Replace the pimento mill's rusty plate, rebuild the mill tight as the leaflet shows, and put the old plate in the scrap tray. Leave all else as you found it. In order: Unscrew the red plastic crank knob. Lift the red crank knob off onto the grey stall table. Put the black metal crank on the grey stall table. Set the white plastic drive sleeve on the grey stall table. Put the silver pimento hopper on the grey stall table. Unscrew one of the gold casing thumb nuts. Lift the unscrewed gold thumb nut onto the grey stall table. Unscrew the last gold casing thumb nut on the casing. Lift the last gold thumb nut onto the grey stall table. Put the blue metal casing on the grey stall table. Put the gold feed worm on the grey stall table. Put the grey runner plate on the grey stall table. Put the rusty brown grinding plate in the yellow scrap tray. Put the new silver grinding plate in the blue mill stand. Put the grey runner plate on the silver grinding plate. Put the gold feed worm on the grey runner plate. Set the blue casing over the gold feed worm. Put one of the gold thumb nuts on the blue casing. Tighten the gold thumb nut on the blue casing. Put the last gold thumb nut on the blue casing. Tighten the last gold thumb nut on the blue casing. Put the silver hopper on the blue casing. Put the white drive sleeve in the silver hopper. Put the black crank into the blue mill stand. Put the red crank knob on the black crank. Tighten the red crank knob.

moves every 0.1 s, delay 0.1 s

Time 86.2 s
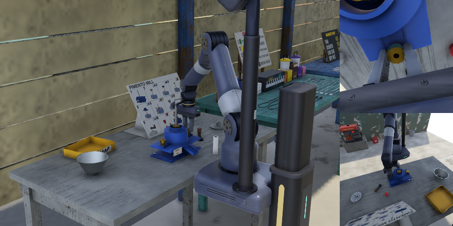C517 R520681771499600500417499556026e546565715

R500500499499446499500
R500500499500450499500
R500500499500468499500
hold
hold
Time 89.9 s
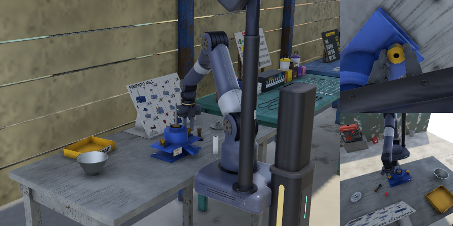C517 R520680771500600500587500549025e546565715

R500500499500446500500
R500500499500446499500
R500500499500447499500
R500500499500446500500
R500501499499447500500
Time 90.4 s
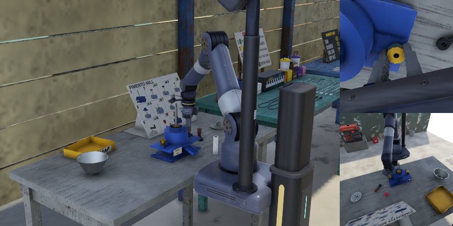C517 R520680771500600500504500600025e546565714

R500501499499446499500
R500501499500445499500
R500501499500447499500
R500501499499447499500
R500501499499446499500
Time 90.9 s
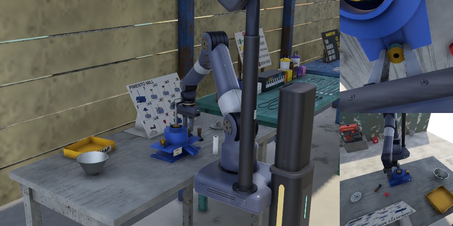C517 R520680771499600500418499557025e546565714

R500500499500445499500
R500501499500458499500
R500501499500480499500
R500501499500495499500
hold
